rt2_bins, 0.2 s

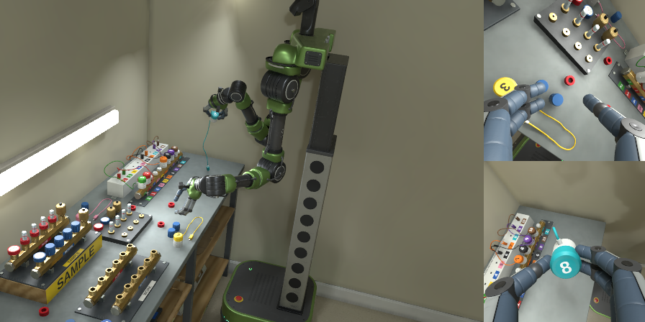R 415 -36 380, 27 -58 -77, -93 -37 -5, 28, tips 0 -23 144, 12 22 145, -12 22 146. L 399 454 143, 58 0 -82, 53 -76 37, 50, tips 0 34 146, 12 -33 147, -12 -33 146. Base. Camera -162 2007 1119, 18 -89 -41, -96 -24 10

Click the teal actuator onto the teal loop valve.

0 128 128 128 128 128 128 230 128 128 128 128 128 128 128 128 128 128 128 128 128 128 128 153 128 128 128 128 128 128 128 128 128 128 128 128
